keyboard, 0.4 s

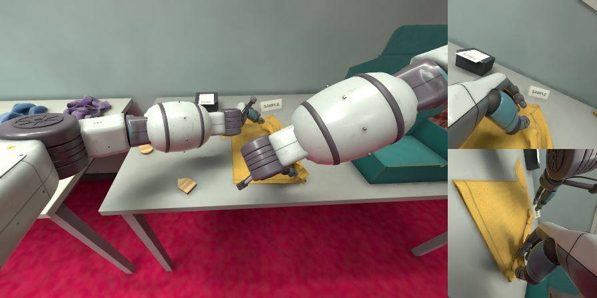R 225 440 398, 73 68 5, -7 0 100, 25, tips 21 35 153, 30 81 155, 6 81 155. L 156 424 676, 78 54 33, 39 0 -92, 21, tips 22 -37 153, 30 -79 155, 6 -79 154. Base. Head -5 42. Camera 491, 0 67 74, 100 0 0

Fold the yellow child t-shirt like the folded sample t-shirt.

R> a15 r27 s5 k1 j13 z11 thumb 0 -2 0 index 0 1 0 middle 0 2 0 L> a35 r22 s17 k4 e6 j12 z15 thumb 0 2 0 index 0 -4 0 middle 0 -2 0
